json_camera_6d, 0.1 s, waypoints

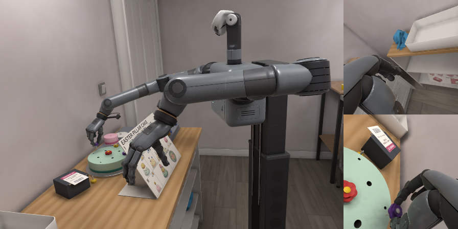R -433 157 1477, -11 94 33, -56 22 -80, 10, tips 17 28 123, 25 65 125, 6 45 64, -14 43 57. L -68 150 724, 8 96 28, 85 -21 48, 96, tips 17 13 122, 29 -106 123, 6 -107 125, -18 -107 121. Base. Camera 671, -8 -95 -29
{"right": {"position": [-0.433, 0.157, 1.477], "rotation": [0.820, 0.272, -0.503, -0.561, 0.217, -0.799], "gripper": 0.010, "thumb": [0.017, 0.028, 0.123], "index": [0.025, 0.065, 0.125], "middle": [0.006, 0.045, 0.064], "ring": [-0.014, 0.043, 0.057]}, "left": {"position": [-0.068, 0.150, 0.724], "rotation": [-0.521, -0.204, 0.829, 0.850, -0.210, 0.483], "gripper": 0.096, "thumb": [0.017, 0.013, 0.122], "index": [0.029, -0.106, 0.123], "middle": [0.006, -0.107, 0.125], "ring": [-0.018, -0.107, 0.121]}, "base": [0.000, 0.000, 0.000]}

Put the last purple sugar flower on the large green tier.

{"right": {"position": [-0.448, 0.173, 1.463], "rotation": [0.829, 0.282, -0.483, -0.545, 0.218, -0.809], "gripper": 0.000, "thumb": [0.020, 0.043, 0.119], "index": [0.024, 0.051, 0.120], "middle": [0.006, 0.044, 0.065], "ring": [-0.013, 0.043, 0.057]}, "left": {"position": [-0.067, 0.149, 0.724], "rotation": [-0.521, -0.205, 0.829, 0.850, -0.210, 0.482], "gripper": 0.096, "thumb": [0.017, 0.013, 0.122], "index": [0.029, -0.106, 0.123], "middle": [0.006, -0.107, 0.125], "ring": [-0.018, -0.107, 0.121]}, "base": [0.000, 0.000, 0.000]}
